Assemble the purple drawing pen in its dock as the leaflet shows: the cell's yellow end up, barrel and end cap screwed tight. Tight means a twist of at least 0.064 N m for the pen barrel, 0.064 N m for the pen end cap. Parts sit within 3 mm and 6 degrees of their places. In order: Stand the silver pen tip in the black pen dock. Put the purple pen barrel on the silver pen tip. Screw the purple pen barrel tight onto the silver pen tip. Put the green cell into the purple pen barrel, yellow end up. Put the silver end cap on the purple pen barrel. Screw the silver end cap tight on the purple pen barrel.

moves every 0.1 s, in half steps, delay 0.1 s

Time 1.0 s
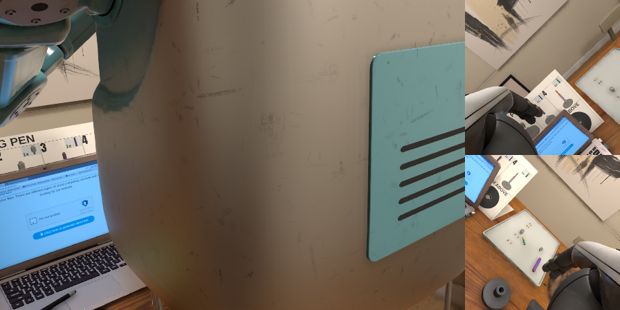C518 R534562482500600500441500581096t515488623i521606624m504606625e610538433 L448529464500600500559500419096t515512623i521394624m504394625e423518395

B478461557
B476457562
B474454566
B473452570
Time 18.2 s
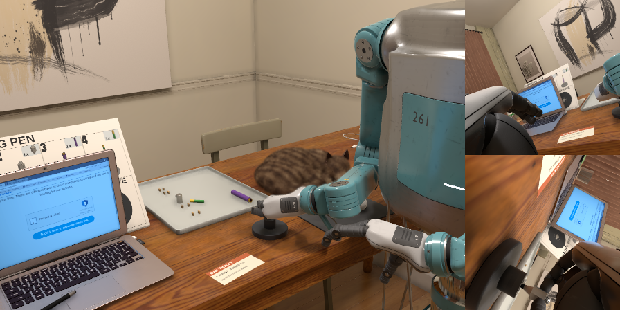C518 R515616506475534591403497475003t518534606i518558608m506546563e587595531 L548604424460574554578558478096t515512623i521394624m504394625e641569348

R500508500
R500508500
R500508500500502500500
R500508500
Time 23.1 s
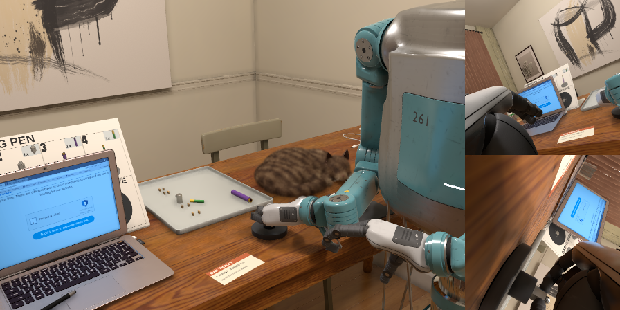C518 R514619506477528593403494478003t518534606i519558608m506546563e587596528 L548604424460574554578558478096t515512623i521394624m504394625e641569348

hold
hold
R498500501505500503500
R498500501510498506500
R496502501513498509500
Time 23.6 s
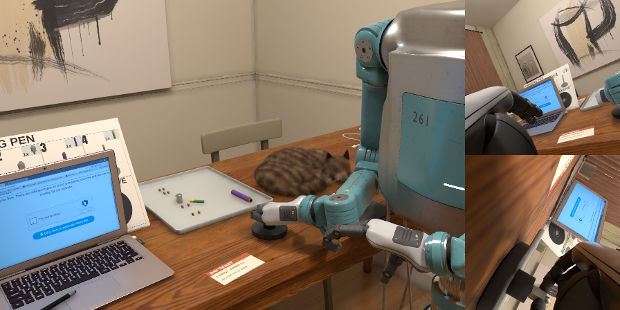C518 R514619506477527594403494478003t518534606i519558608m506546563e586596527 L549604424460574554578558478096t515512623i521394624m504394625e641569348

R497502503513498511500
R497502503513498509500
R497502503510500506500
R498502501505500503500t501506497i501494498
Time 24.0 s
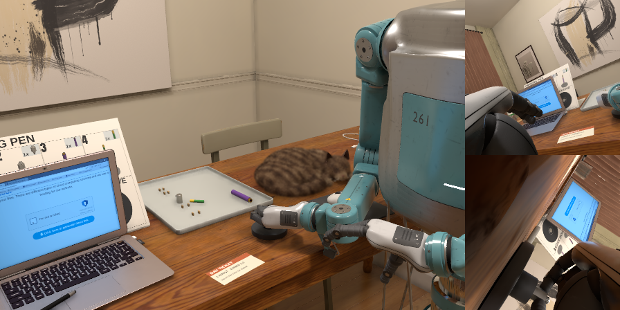C518 R514618507474516595404490475003t518534606i519558608m506546563e585596527 L549604424460574554578558478096t515512623i521394624m504394625e641569348

R498502501t502507496i501494497
R498504501t502508496i501493497
R501506502t502509496i501492496
R500508500t502510495i501491496
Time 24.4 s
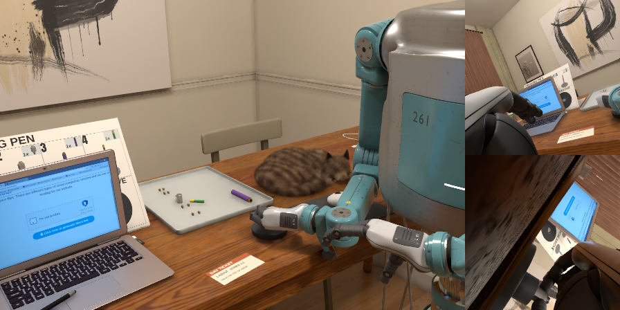C518 R513619507474514595404489475003t518534606i519558608m506546563e585596527 L549604424460574554578558478096t515512623i521394624m504394625e641569348

R498500501t502511495
hold
hold
hold
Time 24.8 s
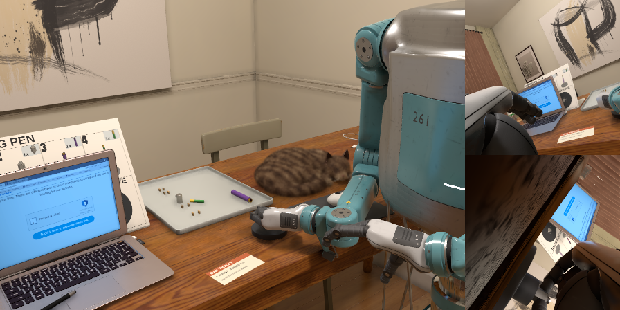C518 R513619507474514595404489475002t517534606i518557608m506546563e585596527 L549604424460574554578558478096t515512623i521394624m504394625e641569348

hold
hold
R500496500
R500494500
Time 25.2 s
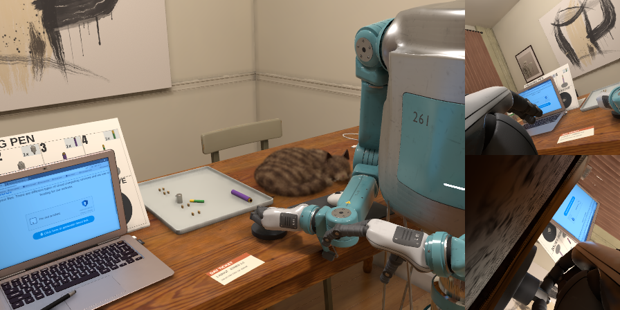C518 R513619507474514595404489475002t517534606i518557608m506546563e585596527 L549604424460574554578558478096t515512623i521394624m504394625e641569348

hold
Rt502509495i501492496
Rt502506497i501496498
Rt502505498
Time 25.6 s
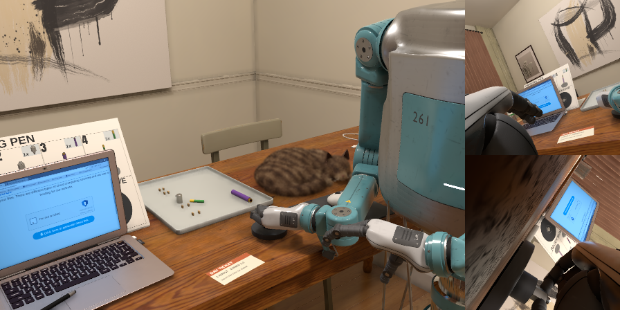C518 R514618507474514595404489475003t518534606i518557608m506546563e585596527 L548604424460574554578558478096t515512623i521394624m504394625e641569348

R500500500501502502500
R500500500503506505500
R501500498508512506500
R503500497508512506500
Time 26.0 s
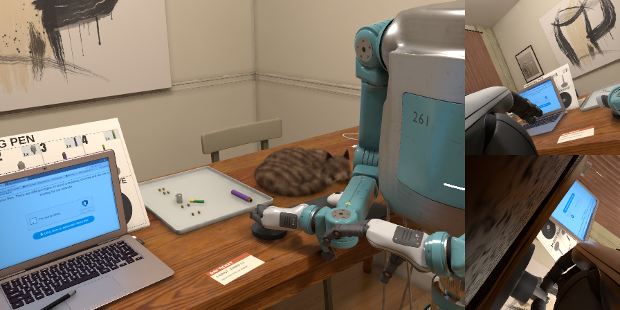C518 R514618507476511596403487478003t518534606i519558608m506546563e585596526 L549604424460574554578558478096t515512623i521394624m504394625e641569348

R502502499503510505500
hold
R500502500
R500504500
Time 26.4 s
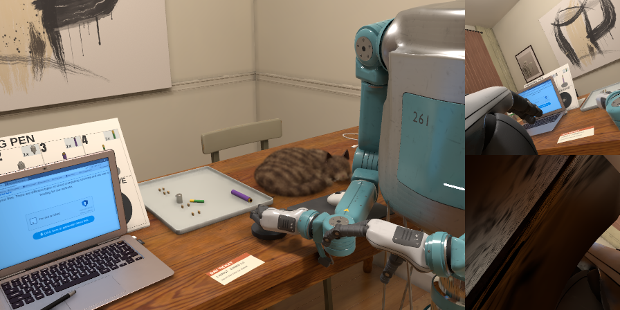C518 R514618507482508598403485483003t519534606i519558608m506546563e583596522 L549604424460574554578558478096t515512623i521394624m504394625e641569348

R500506500
R498508501
R498506501
R500500500t501506497
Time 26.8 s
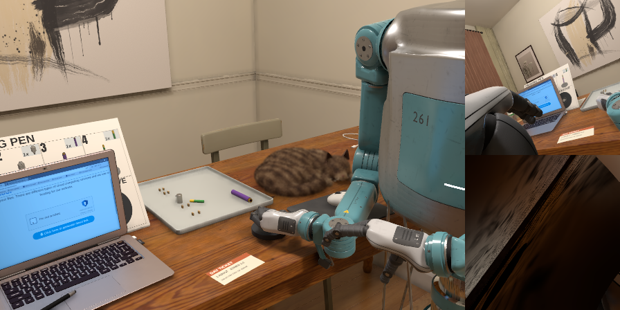C518 R514619506482508598403485483003t518534606i519558608m506546563e583596522 L549604424460574554578558478096t515512623i521394624m504394625e641569348

Rt502507496i501494497
hold
hold
hold
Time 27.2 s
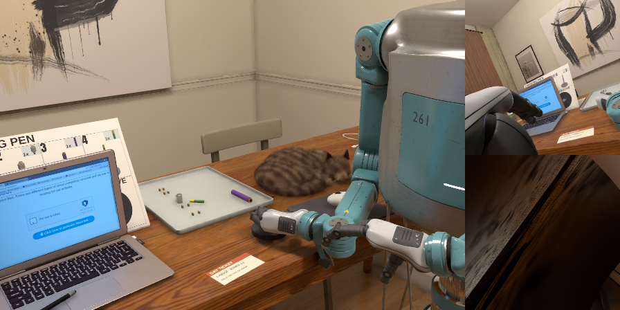C518 R515619506482508598403485483003t518534606i519558608m506546563e583596522 L549604424460574554578558478096t515512623i521394624m504394625e641569348

hold
hold
R499498502t501509496i501493497
R499496502t501505498i500496499
R498496501
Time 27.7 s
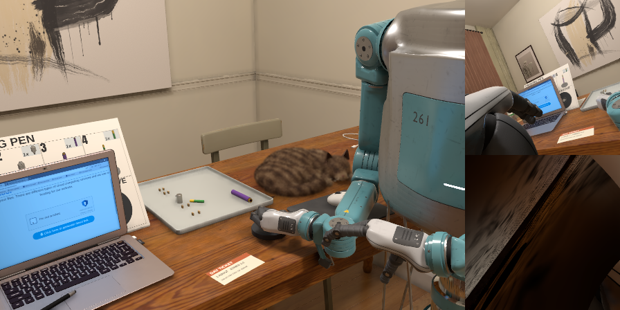C518 R515619506482508598403485483003t519534606i519558608m506546563e583596522 L549604424460574554578558478096t515512623i521394624m504394625e641569348

hold
hold
R500500500
hold
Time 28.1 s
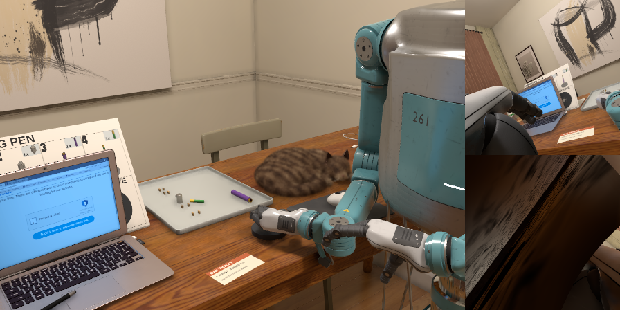C518 R514618506482508598403485483003t518534606i518558608m506546563e583596522 L549604424460574554578558478096t515512623i521394624m504394625e641569348

R500496500499500498500
R500494500495498497500
R500492500492496494500
R500490500487496491500
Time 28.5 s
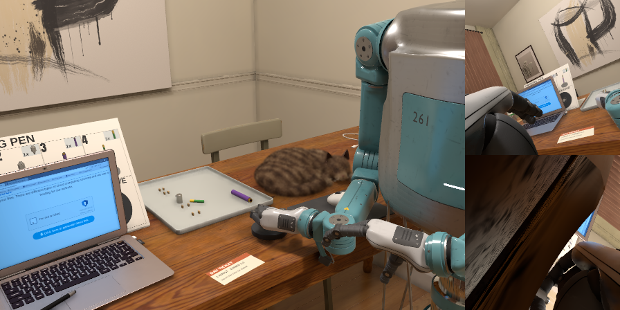C518 R514618506481510598403486483003t519534606i518558608m506546563e584596523 L548604424460574554578558478096t515512623i521394624m504394625e641569348

R502490499484496488500i501495497
R502492499484494488500i501495498
R502494499487494489500t500506497i501494497
R500496500487496491500t500505498i501496498
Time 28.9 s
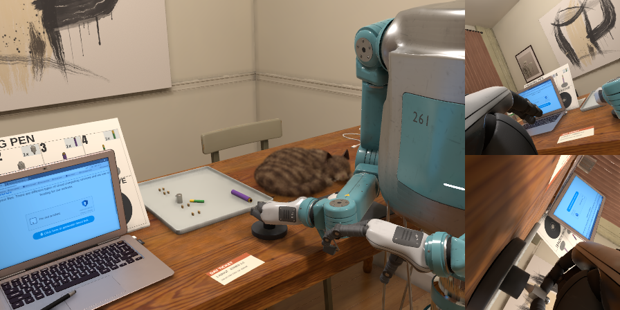C518 R515616506479522595402492480003t519534606i518558608m506546563e586596526 L548604424460574554578558478096t515512623i521394624m504394625e641569348

R500498500
R500498500498498499500
hold
R500500500
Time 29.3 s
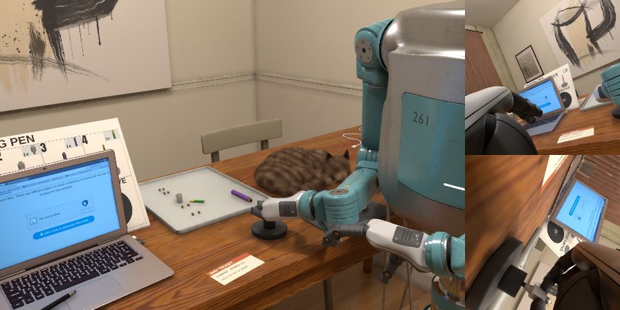C518 R515616506478528593403495478003t519534606i519558608m506546563e587596527 L548604424460574554578558478096t515512623i521394624m504394625e641569348

R500502500502502499500
R500504500511504501500
R500506500519506501500
R499506498517504502500
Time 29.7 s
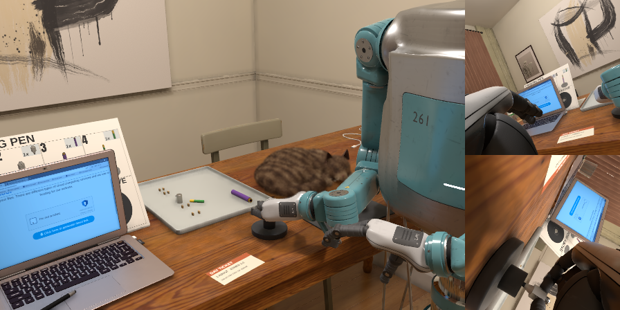C518 R515616506479525594402495479003t519534606i519558608m506546563e587596526 L549604424460574554578558478096t515512623i521394624m504394625e641569348

R499504498511504501500
R500506500506502500500
R501510502
R500510500
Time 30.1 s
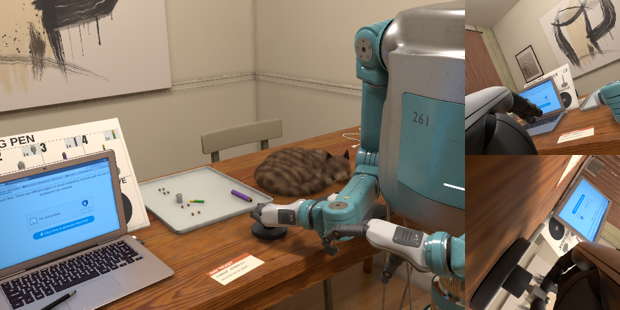C518 R515617506481516597402497482003t519534606i519558608m506546563e585596524 L548604424460574554578558478096t515512623i521394624m504394625e641569348

R500508500
R500508500
R500508500
R500506500
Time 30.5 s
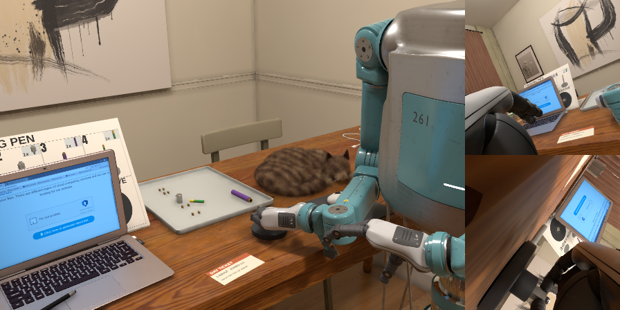C518 R515619506481516597402497481003t519534606i519558608m506546563e585596523 L548604424460574554578558478096t515512623i521394624m504394625e641569348

R500504500
hold
R500502500
hold
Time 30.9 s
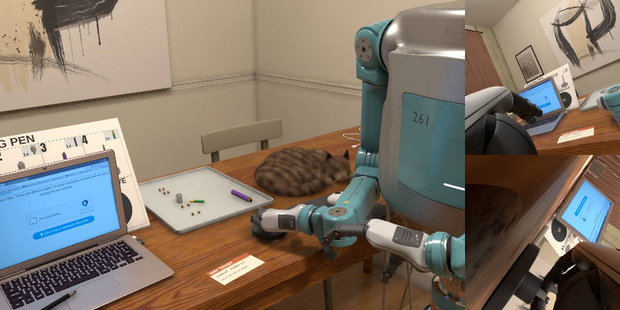C518 R515620506481516597402497481003t519534606i519558608m506546563e585596523 L548604424460574554578558478096t515512623i521394624m504394625e641569348

hold
Rt500504498
Rt500501499i500499499
Rt500499500i500501500
R500500500500498500500t500498500i500501500
Rt500497500i500502500
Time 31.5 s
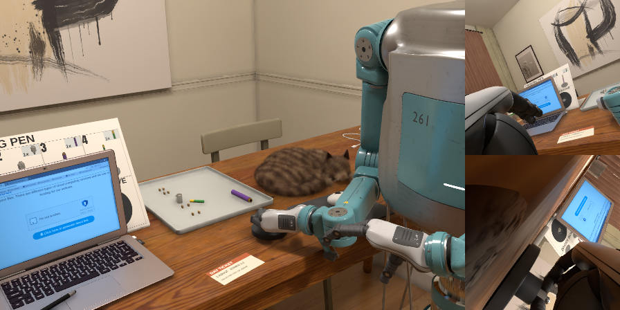C518 R515620506481516597402497481004t519533606i518559608m506546563e585596523 L548604424460574554578558478096t515512623i521394624m504394625e641569348

R499498498t500499500i500500499
R503494487t500497500i500503500
R504486474498502501500t499496500i499506500m500499505
R499472473494510508500m500499506
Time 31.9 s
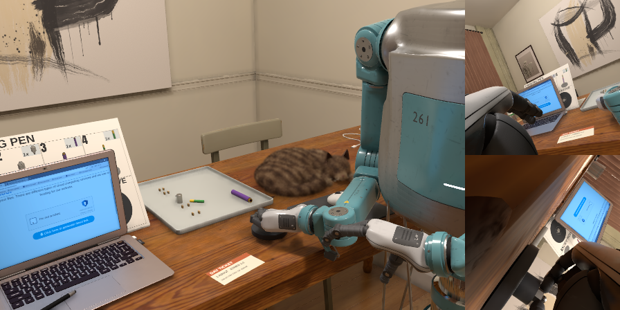C518 R515619505480516597402497480007t519531606i518560608m506546563e586596523 L548604424460574554578558478096t515512623i521394624m504394625e641569348

R489458482486518516500m500500506
R478448504478528526500m500500506
R468442527471536532500m500499505
R465442540468538537500m500499504
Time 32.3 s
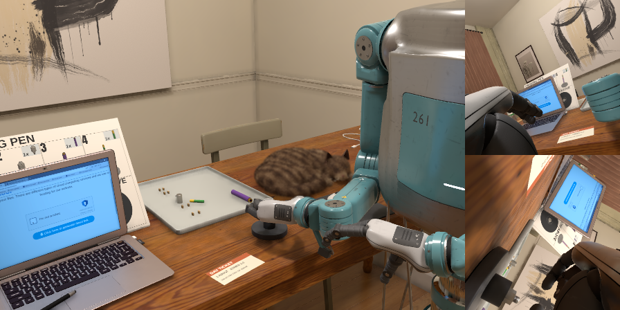C518 R513612502490524597401484494013t518527606i517566608m506545570e583597516 L548604424460574554578558478096t515512623i521394624m504394625e641569348

R466446544468538537500e460498488
R468452545471538539500m500500501
R468456545473540538500m500500501e468496473
R472464544473540538500e478496462
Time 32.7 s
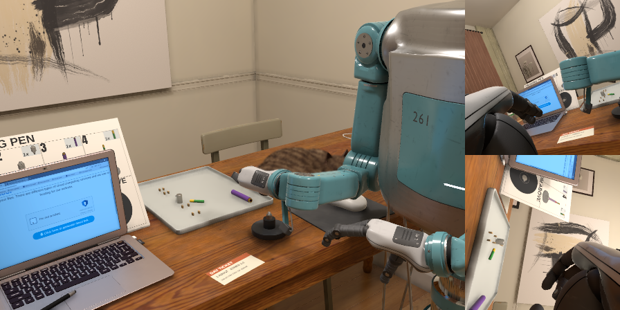C518 R507601511507546589412461527013t518527606i517566608m506544573e575597513 L548604424460574554578558478096t515512623i521394624m504394625e641569348

R477470545473540538500
R479478547473540538500
R482484548475540538500
R485488545477540537500
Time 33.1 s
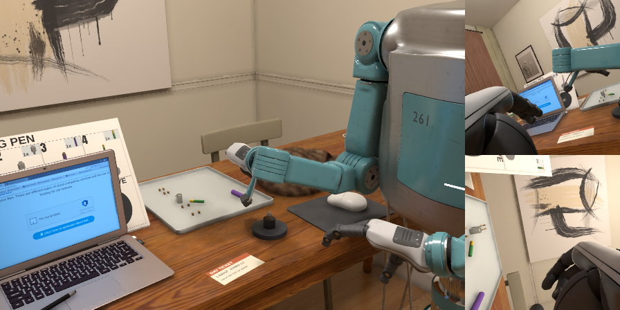C518 R502595520516567573439449560013t518527606i517566608m506544574e569595506 L548604424460574554578558478096t515512623i521394624m504394625e641569348

R489490544477542537500
R491496544477544537500e472490478
R491500544479544537500e474488472
R495506543481544536500e474488472
